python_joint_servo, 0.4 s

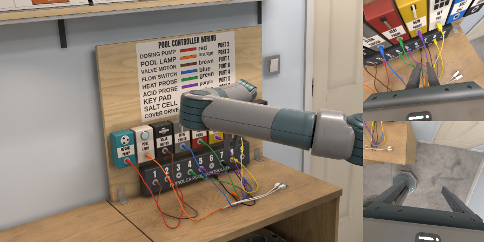R joints -9 135 43 93 -41 108 -147, 424 -378 560, 0 0 -100, 0 -100 0, 128. L joints 100 41 -100 108 72 -69 58, 698 175 181, 46 -11 -88, -24 -97 0, 21. Torso joints 667. Base. Camera -643 1184 783, 82 -49 -29, -53 -85 -5
right.servo_j([-0.165, 2.350, 0.745, 1.628, -0.723, 1.889, -2.565])
right.gripper.move(0.128)
left.servo_j([1.745, 0.719, -1.737, 1.886, 1.263, -1.197, 1.009])
left.gripper.move(0.021)
torso.move(0.667)
base.move(0.000, 0.000, 0.000)

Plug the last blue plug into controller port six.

left.servo_j([1.703, 0.663, -1.760, 2.020, 1.145, -1.168, 1.123])
